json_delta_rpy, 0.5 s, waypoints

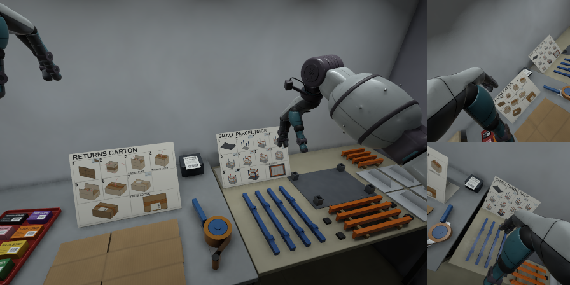R 831 -239 423, -38 -4 -92, 90 19 -38, 119, tips 21 -14 152, 30 130 154, 6 130 154. L 623 411 683, 0 0 -100, -100 0 0, 119, tips 21 14 152, 30 -130 154, 6 -130 154. Base. Head 2 29. Camera 189 4 782, 87 4 -48, 4 -100 0

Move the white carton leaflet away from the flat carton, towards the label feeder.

{"right": {"position": {"x": -3.0, "y": -0.8, "z": -1.5}, "rotation": {"roll": -2.7, "pitch": 5.5, "yaw": -9.5}, "thumb": {"thumb_x": -0.2, "thumb_y": 0.2, "thumb_z": 0.0}, "index": {"index_x": 0.1, "index_y": -0.1, "index_z": 0.1}, "middle": {"middle_x": -0.1, "middle_y": -0.1, "middle_z": 0.1}}, "left": {"position": {"x": -0.4, "y": -0.3, "z": 0.9}, "rotation": {"roll": 0.0, "pitch": -0.1, "yaw": 0.0}}}
